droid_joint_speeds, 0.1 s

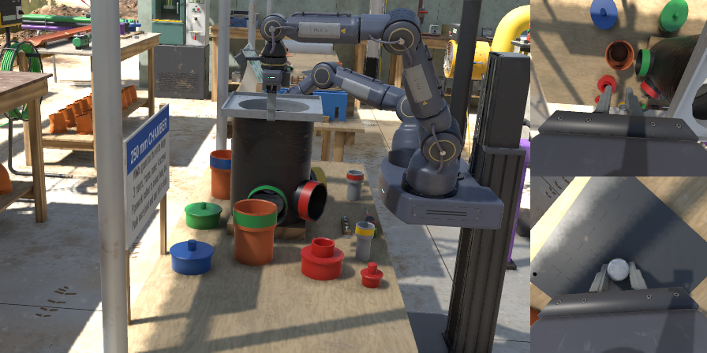R joints 22 68 -16 52 -14 32 22, 630 -509 690, 26 -22 -94, -65 -76 0, 35. L joints -3 27 2 66 -21 89 5, 524 267 1076, -1 0 -100, -1 -100 0, 25. Torso joints 470. Base. Camera 467 1897 1420, 4 -95 -30, -100 -5 4

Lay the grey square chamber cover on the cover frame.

[-0.06, -0.19, -0.01, 0.13, 0.00, 0.07, -0.01, 0.77, 0.00, 0.00, 0.00, 0.00, 0.00, 0.00, 0.00, 0.78, 0.000, 0.000, 0.000, 0.00]
